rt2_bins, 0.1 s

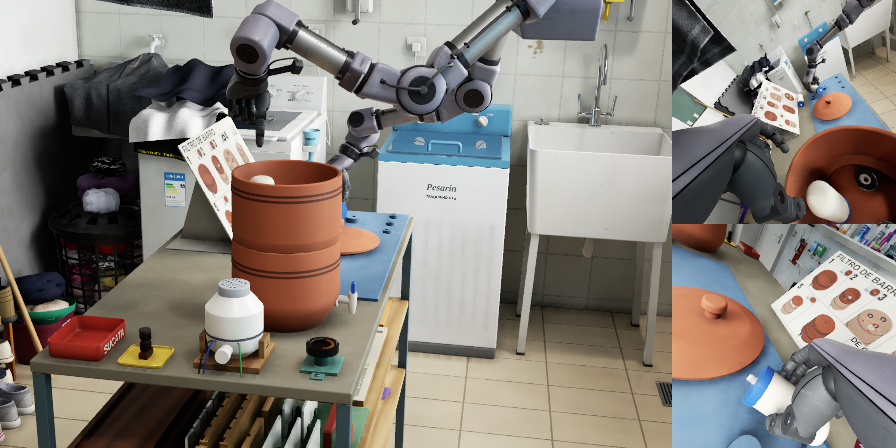R 476 -348 58, -2 3 -100, 88 48 0, 43, tips 14 18 124, 23 75 125, 5 75 125, -11 40 61, -27 38 55. L 591 280 375, -1 -1 -100, -25 97 -1, 40, tips 15 -9 124, 24 -84 125, 5 -43 74, -11 -40 66, -27 -38 59. Base. Camera 344 2094 754, 5 -96 -29, -100 -5 2

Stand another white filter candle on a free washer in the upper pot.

0 132 140 140 129 127 132 181 128 128 128 128 128 128 128 128 128 128 129 126 128 128 128 131 120 130 127 129 131 147 128 128 128 128 128 128 128 128 128 128 128 128 128 128 128 128 128 128
